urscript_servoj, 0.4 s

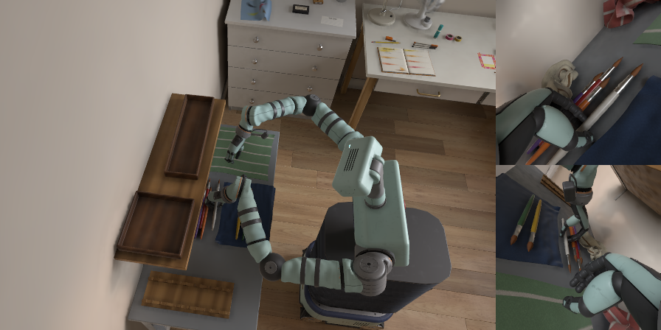R joints 82 74 -43 94 121 -75 4, 631 -221 867, 4 5 -100, 59 81 7, 16, tips 13 25 104, 18 53 105, 4 54 106. L joints 96 23 -50 75 71 -108 96, 677 -31 813, 0 0 -100, -100 0 0, 16, tips 12 -25 105, 18 -53 105, 3 -53 106. Torso joints 85. Base. Camera 523 629 2111, 3 -55 -83, -99 -12 4
servoj([1.4315, 1.2863, -0.7558, 1.6418, 2.1045, -1.3064, 0.0750]) # right
rq_move(205) # right
set_thumb([0.013, 0.025, 0.104]) # right
set_index([0.018, 0.053, 0.105]) # right
set_middle([0.004, 0.054, 0.106]) # right
servoj([1.6700, 0.3934, -0.8809, 1.3139, 1.2426, -1.8906, 1.6741]) # left
rq_move(206) # left
set_thumb([0.012, -0.025, 0.105]) # left
set_index([0.018, -0.053, 0.105]) # left
set_middle([0.003, -0.053, 0.106]) # left
set_torso([0.085])
set_base([0.000, 0.000, 0.0000])

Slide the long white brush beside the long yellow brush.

rq_move(204) # right
set_middle([0.004, 0.053, 0.106]) # right
servoj([1.6687, 0.3940, -0.8816, 1.3141, 1.2416, -1.8897, 1.6740]) # left
rq_move(237) # left
set_thumb([0.013, -0.029, 0.104]) # left
set_index([0.018, -0.049, 0.105]) # left
set_middle([0.003, -0.047, 0.106]) # left
set_base([0.000, 0.000, -0.0004])
